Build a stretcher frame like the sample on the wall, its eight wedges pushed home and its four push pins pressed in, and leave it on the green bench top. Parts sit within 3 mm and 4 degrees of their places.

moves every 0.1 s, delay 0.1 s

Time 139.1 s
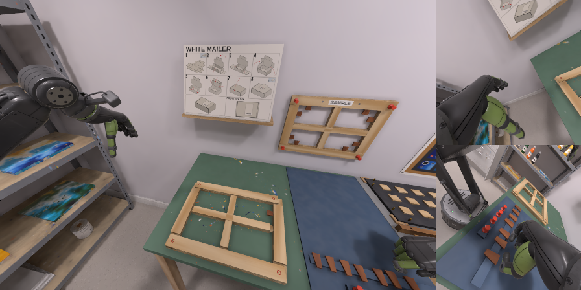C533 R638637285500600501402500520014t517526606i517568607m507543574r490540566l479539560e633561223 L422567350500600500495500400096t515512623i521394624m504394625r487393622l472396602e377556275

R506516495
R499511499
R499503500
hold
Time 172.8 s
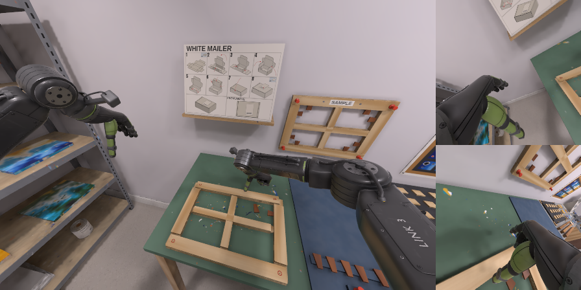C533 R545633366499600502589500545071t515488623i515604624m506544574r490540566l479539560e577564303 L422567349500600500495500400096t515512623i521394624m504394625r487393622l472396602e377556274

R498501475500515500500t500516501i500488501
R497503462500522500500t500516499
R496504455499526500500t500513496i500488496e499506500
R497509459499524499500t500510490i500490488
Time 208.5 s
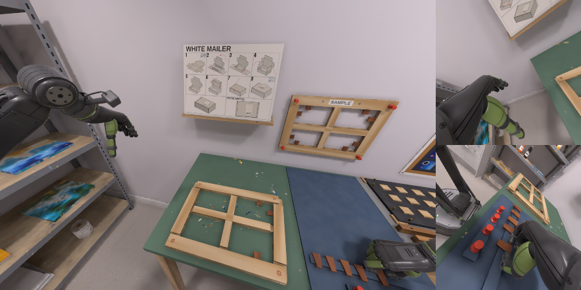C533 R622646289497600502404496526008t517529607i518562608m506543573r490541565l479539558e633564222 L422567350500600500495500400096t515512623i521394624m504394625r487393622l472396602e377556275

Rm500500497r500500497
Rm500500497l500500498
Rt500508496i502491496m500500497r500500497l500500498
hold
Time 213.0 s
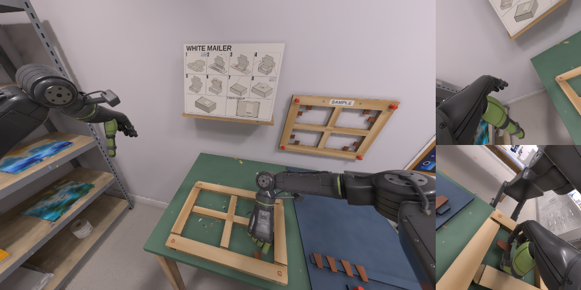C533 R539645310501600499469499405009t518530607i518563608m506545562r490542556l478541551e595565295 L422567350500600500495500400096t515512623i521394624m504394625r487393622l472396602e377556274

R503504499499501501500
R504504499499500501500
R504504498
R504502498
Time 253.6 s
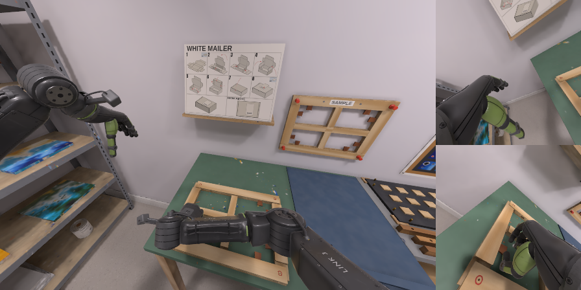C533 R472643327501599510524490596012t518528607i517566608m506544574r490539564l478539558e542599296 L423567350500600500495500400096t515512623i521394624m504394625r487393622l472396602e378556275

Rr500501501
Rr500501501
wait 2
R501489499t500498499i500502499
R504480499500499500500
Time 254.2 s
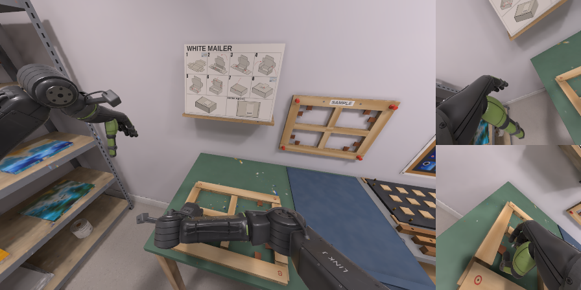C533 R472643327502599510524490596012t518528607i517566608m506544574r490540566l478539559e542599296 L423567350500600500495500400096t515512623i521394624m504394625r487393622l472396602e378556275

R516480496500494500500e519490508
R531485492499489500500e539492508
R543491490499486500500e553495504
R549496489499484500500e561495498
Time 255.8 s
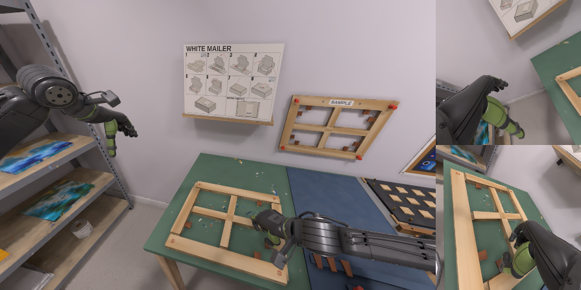C533 R539635310498600504447495584014t518526606i517568607m506544574r490540566l478539559e624574261 L422567350500600500495500400096t515512623i521394624m504394625r487393622l472396602e377556275

R527500493499491499500
R523500494499492499500
R521499494500492500500
R521499494500493500500
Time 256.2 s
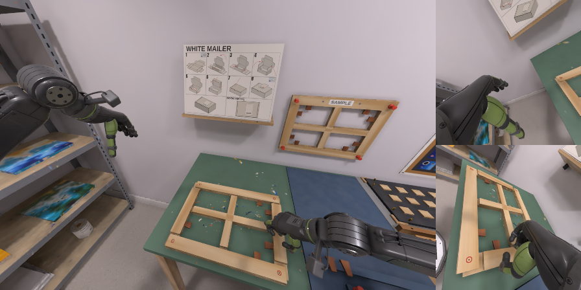C533 R551635307498600503435497576014t518526606i517568607m506544574r490540566l478539559e630568248 L422567350500600500495500400096t515512623i521394624m504394625r487393622l472396602e377556275

R520499494500493500500
R519499495500493499500
R519499495500493499500
R518500495500493499500
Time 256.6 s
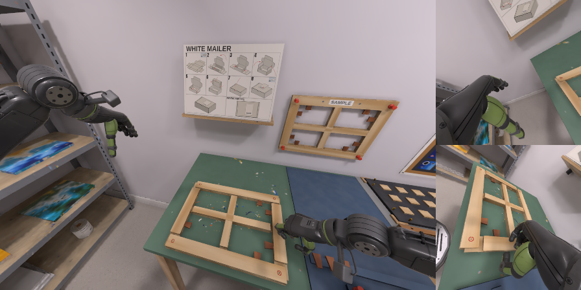C533 R560635305498600503428497569014t518526606i517568607m506544574r490540566l478539559e632566239 L422567350500600500495500400096t515512623i521394624m504394625r487393622l472396602e377556275

R518500495500494500500
R518499494499494500500
R520499494499493499500
R522499494500492499500
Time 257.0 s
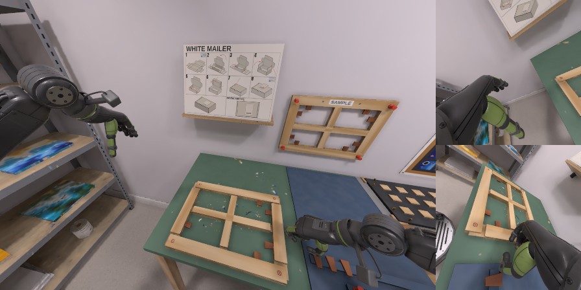C533 R568635303498600502421498562014t518526606i517568607m506544574r490540566l478539559e633564233 L422567350500600500495500400096t515512623i521394624m504394625r487393622l472396602e377556275

R524499494500491499500
R525499493500491499500
R527499492500490500500
R530499492500489500500
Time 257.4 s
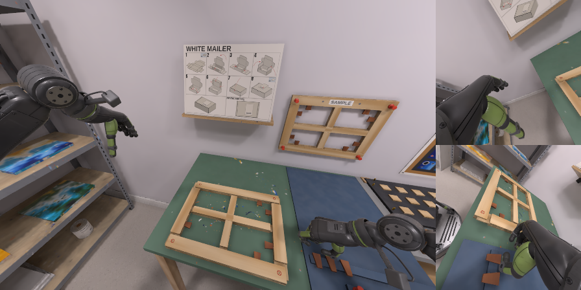C533 R578635301500600502414499552014t518526606i517568607m506544574r490540566l478539559e633563227 L422567350500600500495500400096t515512623i521394624m504394625r487393622l472396602e377556275

R533500491500488499500
R534501491500488499500
R535503491500488499500
R532507491500488499500
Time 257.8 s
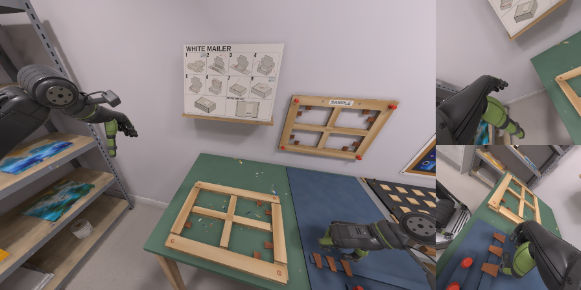C533 R592635297500600501407499536014t518526606i517568607m506544574r490540566l478539559e633561223 L422567350500600500495500400096t515512623i521394624m504394625r487393622l472396602e377556275

R520513494499492499500
R506516497
R500510499
hold
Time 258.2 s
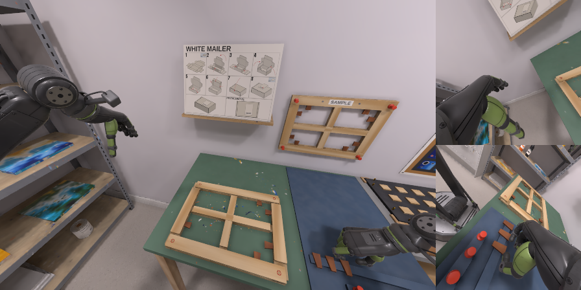C533 R601641295500600501403500525015t518526606i517568607m506544574r490540566l478539559e633562224 L422567350500600500495500400096t515512623i521394624m504394625r487393622l472396602e377556275

hold
hold
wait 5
R498500500
hold
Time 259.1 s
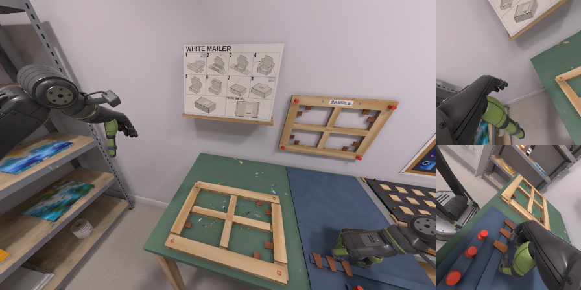C533 R601641295501600501403501526015t518526606i517568607m506544574r490540566l478539559e633562225 L422567350500600500495500400096t515512623i521394624m504394625r487393622l472396602e377556275

hold
hold
R500503499501500502500
R501506498502500503500
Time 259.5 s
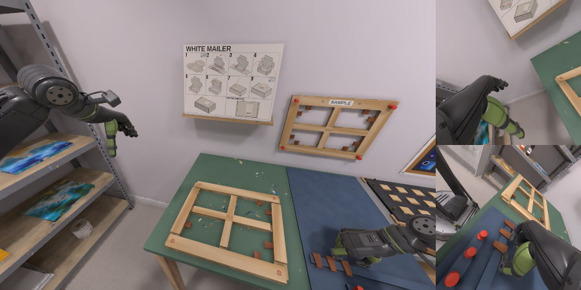C533 R601642295501600501403501526015t518526606i517568607m506544574r490540566l478539559e633562225 L422567350500600500495500400096t515512623i521394624m504394625r487393622l472396602e377556275

R501507498501501503500
R500507499501501503500
R500506499
R500504499
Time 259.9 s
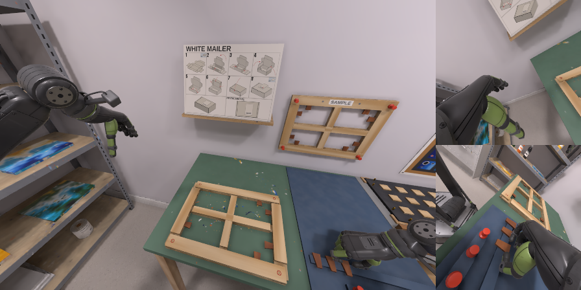C533 R601645295496600502404496526015t518526606i517568607m506544574r490540566l478539559e633563226 L422567350500600500495500400096t515512623i521394624m504394625r487393622l472396602e377556275

hold
hold
hold
Rt500504500i500496500
hold
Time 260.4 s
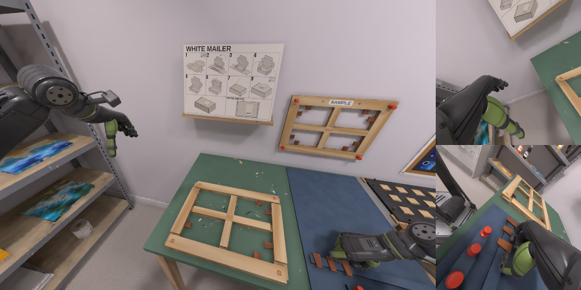C533 R601646295496600503404496526014t518526606i517568607m506544574r490540566l478539559e633563226 L422567350500600500495500400096t515512623i521394624m504394625r487393622l472396602e377556275

Ri501496500
Rt500502500i501495500
Rt500502500
Rt500498500i499500500
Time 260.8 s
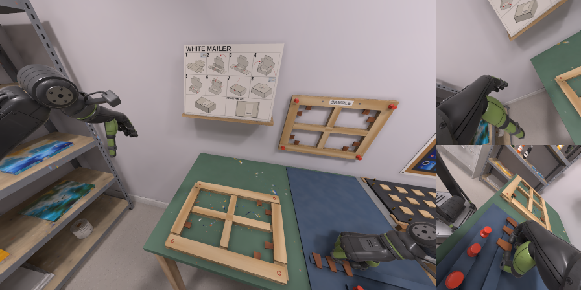C533 R601646295496600503404496526009t518530606i518563608m506544574r490540566l478539559e633563226 L422567350500600500495500400096t515512623i521394624m504394625r487393622l472396602e377556275

Rt500501499i500498499m500500499r500500499
Rt500505498i501495497m500500497r500500497l501500497
Rt501508497i502492496
Rm500500497r500500497
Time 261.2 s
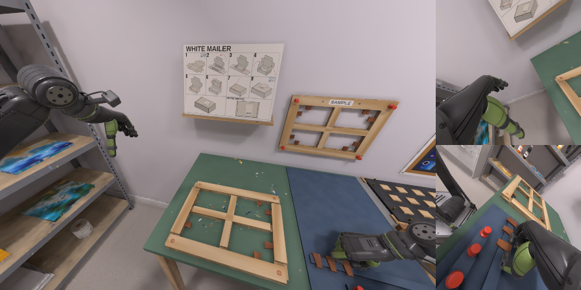C533 R601646295496600503404496526008t518530606i518563608m506544572r490540564l479539558e633563226 L422567350500600500495500400096t515512623i521394624m504394625r487393622l472396602e377556275

Rm500500497r500500497l501501497
Rm500500497
Rm500500497r500500497
Rm500500497r500500497l500500498
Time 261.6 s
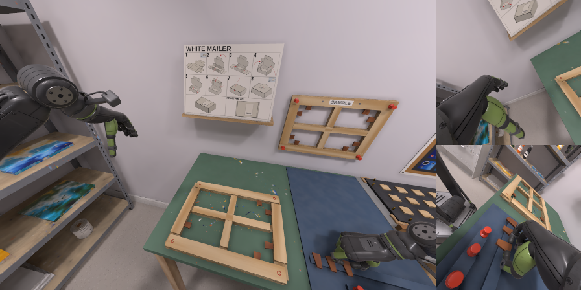C533 R601646295496600503404496526008t518530606i519563608m506544569r490540561l479540554e633563226 L422567350500600500495500400096t515512623i521394624m504394625r487393622l472396602e377556275

hold
Rm500500497r500501498l500500498
hold
R499494499
R499484499m500501498r499501499l500501499
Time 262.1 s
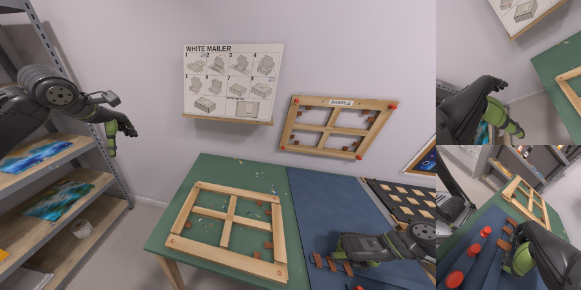C533 R601646295496600503404496526008t518530606i519563608m506544565r491541558l479540552e633563226 L422567350500600500495500400096t515512623i521394624m504394625r487393622l472396602e377556275

R495476500
R486473502
R472478506r500501499l500501499
R458489510
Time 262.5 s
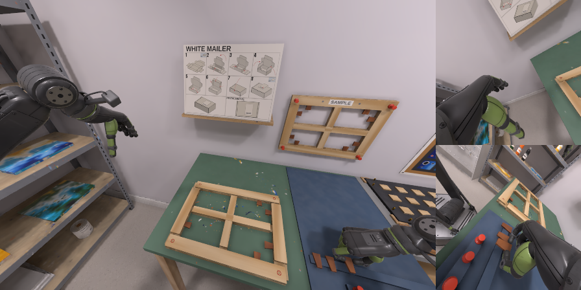C533 R598638295496600503404495526009t518530607i519563608m506545563r490542557l478541551e633561223 L422567350500600500495500400096t515512623i521394624m504394625r487393622l472396602e377556275

R448497511
R446499511499500499500
R446499512
R446499511e496504539
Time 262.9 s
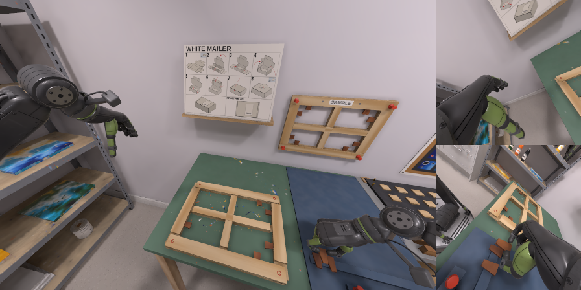C533 R578635300497600502404497526009t518530607i519563608m506545563r490542556l478542551e633564232 L422567350500600500495500400096t515512623i521394624m504394625r487393622l472396602e377556275

R446499511e492501543
R447498511
R447500510
R446499511
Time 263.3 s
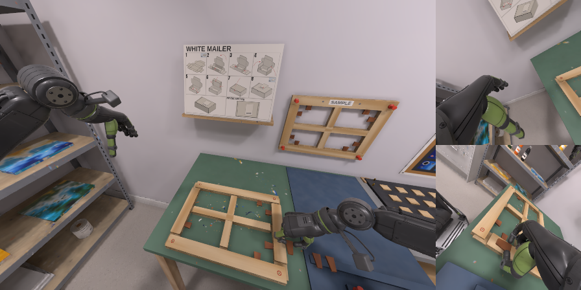C533 R555635305497600502403497526009t518530607i519563608m506545563r490542556l478542551e630566250 L422567350500600500495500400096t515512623i521394624m504394625r487393622l472396602e377556275

R447499511500500500500
R447499511e472501549
R447499511
R447498511
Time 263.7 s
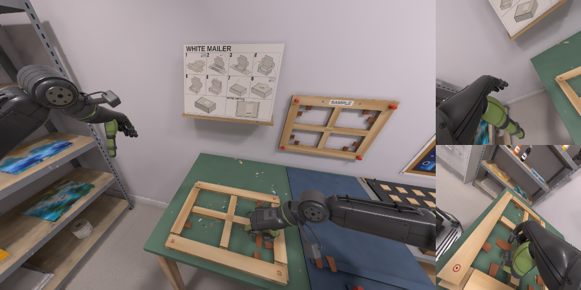C533 R531635311498600501403497526009t518530607i519563608m506545563r490542556l478542551e619568271 L422567350500600500495500400096t515512623i521394624m504394625r487393622l472396602e377556275

R447499511
R447499511500501500500
R447499511e455504534
R447499511500500500500
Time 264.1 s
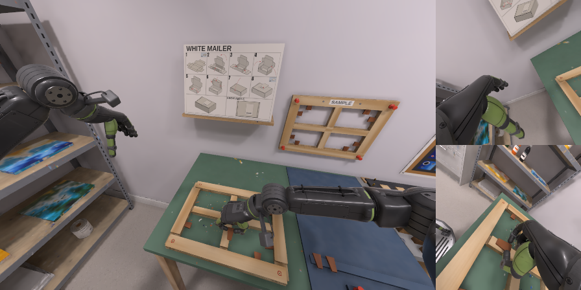C533 R508635316498600501403498526009t518530607i519563608m506545563r490542556l478542551e603570289 L422567350500600500495500400096t515512623i521394624m504394625r487393622l472396602e377556275

R448499511
R451500510
R462506507
R479515504
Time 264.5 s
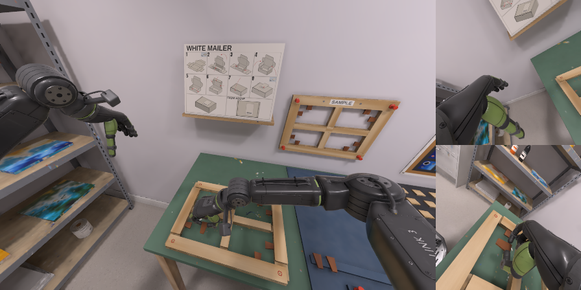C533 R485635321498600500403498526009t518530607i519563608m506545563r490542556l478542551e582572300 L422567349500600500495500400096t515512623i521394624m504394625r487393622l472396602e378556274

R493519501
R499518499e493509500
R501513499
R501506499
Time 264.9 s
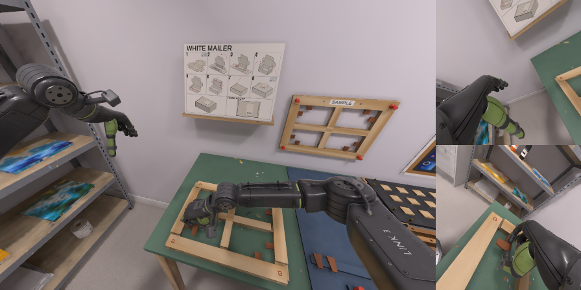C533 R479643323498600500403498526009t518530607i519563608m506545563r490542556l478542551e575577302 L423567349500600500495500400096t515512623i521394624m504394625r487393622l472396602e378556275

hold
hold
hold
hold
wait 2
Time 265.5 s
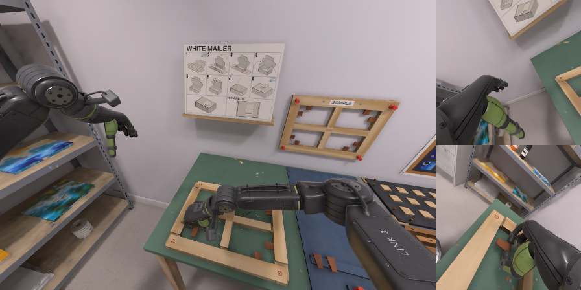C533 R479645323498600501403498526009t518530607i519563608m506545563r490542556l478542551e575578302 L423567349500600500495500400096t515512623i521394624m504394625r487393622l472396602e378556275

hold
hold
R502499499
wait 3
R501502497
R502506496500500501500
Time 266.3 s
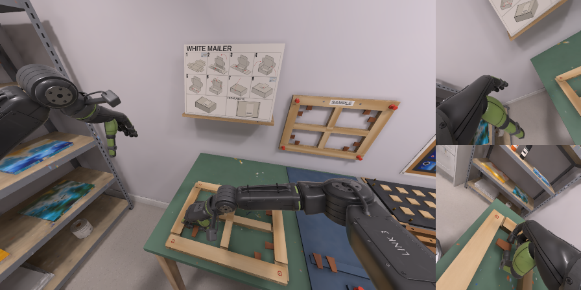C533 R479645323498600501403498526009t518530607i519563608m506545563r490542556l478542551e575578302 L423567349500600500495500400096t515512623i521394624m504394625r487393622l472396602e377556275

R502507495t500508496i500492497r500501500
R501505495
R500502496501500500500
R500500496
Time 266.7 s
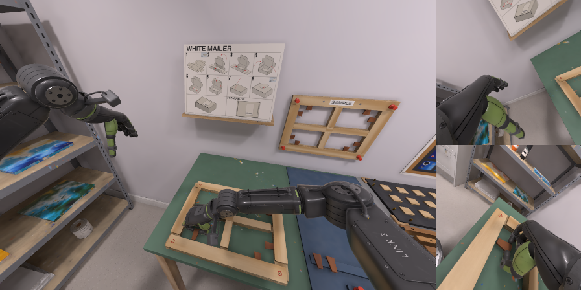C533 R480648321497600501403497526009t518530606i518563608m506545563r490543556l478542550e576580301 L423567349500600500495500400096t515512623i521394624m504394625r487393622l472396602e377556275

R500499496
R500499497
R500500498
R500500497
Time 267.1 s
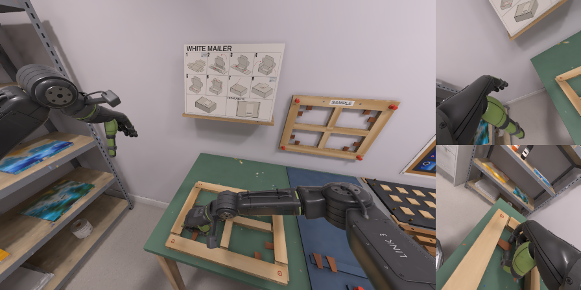C533 R479648320497600501403497526009t518530606i518563608m506545563r490543556l478542550e576580301 L423567350500600500495500400096t515512623i521394624m504394625r487393622l472396602e378556275

R501500497
R501500497
R500499497
R500499497
